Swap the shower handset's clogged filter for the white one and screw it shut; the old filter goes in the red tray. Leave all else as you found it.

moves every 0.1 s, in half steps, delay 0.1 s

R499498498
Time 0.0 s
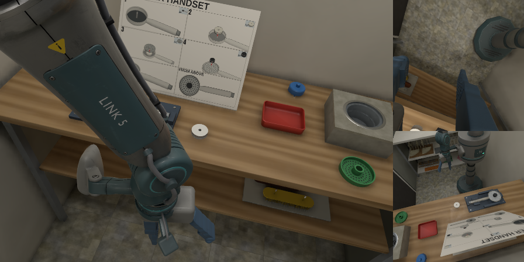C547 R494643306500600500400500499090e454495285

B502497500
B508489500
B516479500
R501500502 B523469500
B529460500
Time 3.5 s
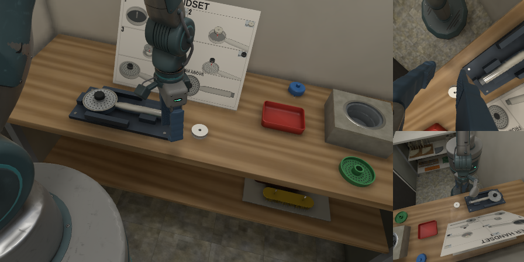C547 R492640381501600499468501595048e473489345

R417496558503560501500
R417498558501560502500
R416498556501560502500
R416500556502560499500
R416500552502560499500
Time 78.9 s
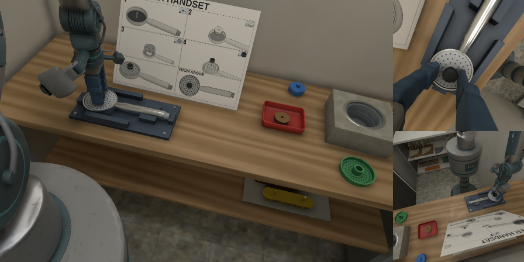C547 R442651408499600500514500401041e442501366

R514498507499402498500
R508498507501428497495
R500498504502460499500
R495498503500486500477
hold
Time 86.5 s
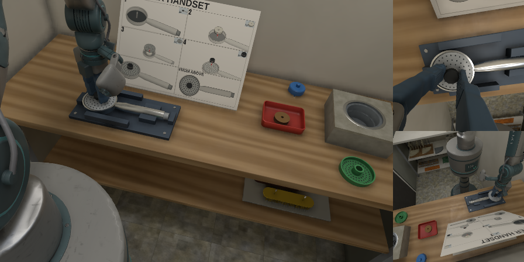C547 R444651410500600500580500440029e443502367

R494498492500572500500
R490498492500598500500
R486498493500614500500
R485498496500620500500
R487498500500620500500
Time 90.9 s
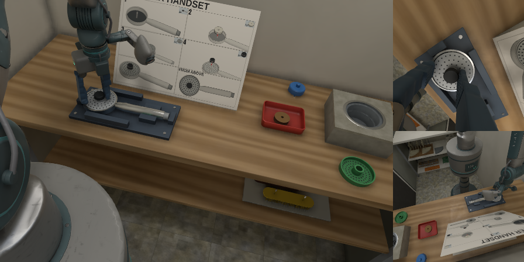C547 R444652414501600500587500550050e443504368

R503496501
R505490502
R504468500
R500444496
R497422484
R494414472
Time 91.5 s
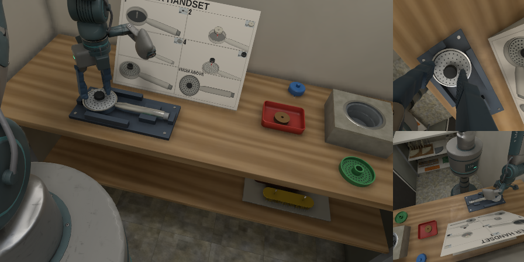C547 R445646414500600500587500550050e443500364

R493426470
R495450474
R498476486498500501500
hold
hold
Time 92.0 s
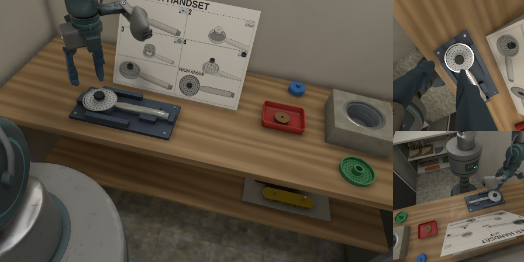C547 R444630408500600500587500550050e442488352

hold
hold
hold
hold
hold
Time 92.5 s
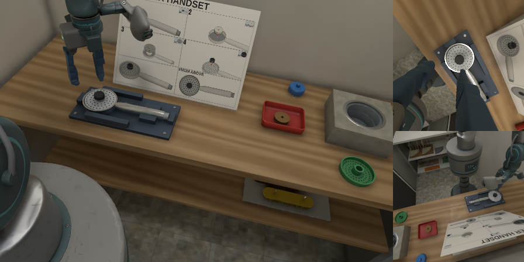C547 R444630409500600500587500550050e442488353

hold
hold
hold
hold
hold
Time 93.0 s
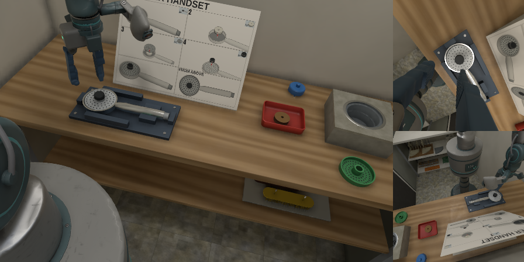C547 R444630409500600500587500550050e442488353

done
